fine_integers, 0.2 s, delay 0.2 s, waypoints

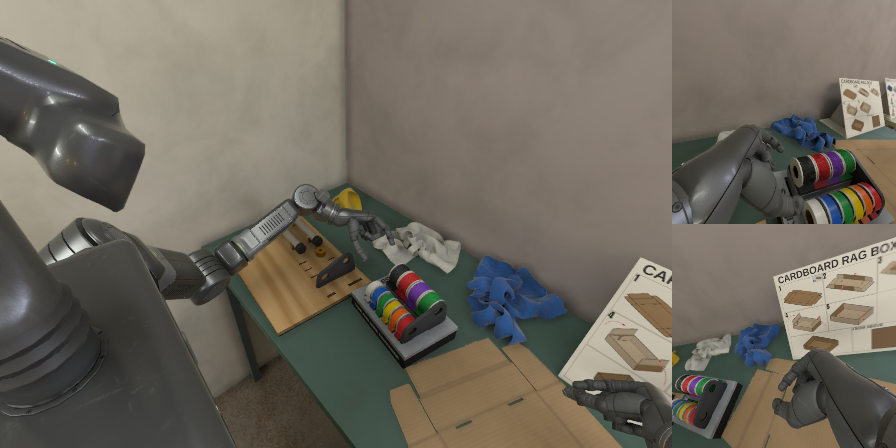R 520 -236 210, -5 78 -62, 95 -14 -26, 3, tips 15 33 124, 16 60 125, 6 44 74, -10 40 66, -21 39 60. L 555 242 158, 1 -74 -67, -98 14 -16, 46, tips 15 -5 124, 15 -88 126, 6 -44 74, -10 -40 66, -21 -40 59. Base. Camera 71 -235 741, 48 64 -60, 79 -61 -3
51987,-23628,20955,-18444,-13996,-6170,346,1488,3327,12412,1590,5968,12505,624,4377,7437,-969,4027,6638,-2111,3924,5977,55540,24188,15771,15617,-19381,8638,4570,1460,-524,12449,1454,-8836,12554,623,-4353,7402,-995,-4011,6577,-2099,-3963,5914,0,0,0

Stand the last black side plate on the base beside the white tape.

51970,-23657,20943,-18442,-14039,-6278,360,1564,3331,12320,1594,5963,12485,630,4321,7459,-977,4032,6554,-2063,3874,5946,55528,24147,15757,15640,-19328,8548,8649,1552,1130,12342,2252,-10327,12503,559,-9161,12490,-1001,-4011,6573,-2070,-3965,5932,-63,81,3
